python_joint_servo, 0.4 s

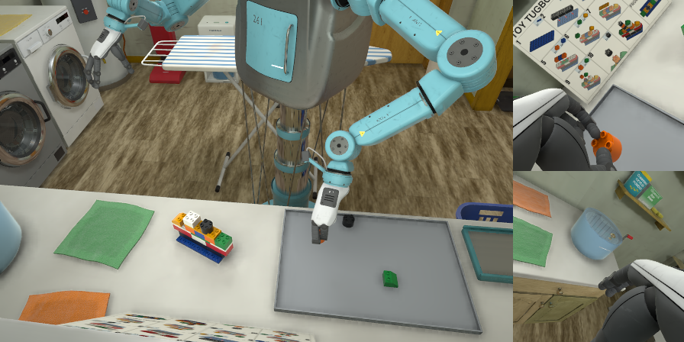R joints 30 45 -18 116 38 -89 30, 476 -308 282, 0 0 -100, 100 0 0, 96, tips 15 -12 123, 21 106 124, 4 106 125. L joints 54 76 -99 111 14 -51 102, 373 427 90, 0 0 -100, -89 -45 0, 8, tips 18 -30 107, 18 -62 108, 7 -45 63. Torso joints 508. Base. Camera 823 729 794, -48 -56 -68, -73 68 -5
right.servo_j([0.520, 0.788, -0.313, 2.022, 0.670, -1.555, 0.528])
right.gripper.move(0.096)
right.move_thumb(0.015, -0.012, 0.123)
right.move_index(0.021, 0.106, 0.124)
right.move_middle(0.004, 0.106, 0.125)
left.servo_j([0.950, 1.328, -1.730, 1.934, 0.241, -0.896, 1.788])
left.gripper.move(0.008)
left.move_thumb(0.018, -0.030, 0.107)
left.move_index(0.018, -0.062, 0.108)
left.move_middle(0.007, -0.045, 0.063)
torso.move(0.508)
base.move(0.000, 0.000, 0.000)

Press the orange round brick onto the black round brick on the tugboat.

right.servo_j([0.516, 0.787, -0.313, 2.022, 0.669, -1.552, 0.528])
left.servo_j([1.080, 1.111, -1.716, 1.889, 0.376, -1.021, 1.666])
left.gripper.move(0.000)
left.move_thumb(0.018, -0.032, 0.105)
left.move_index(0.019, -0.057, 0.106)
torso.move(0.509)
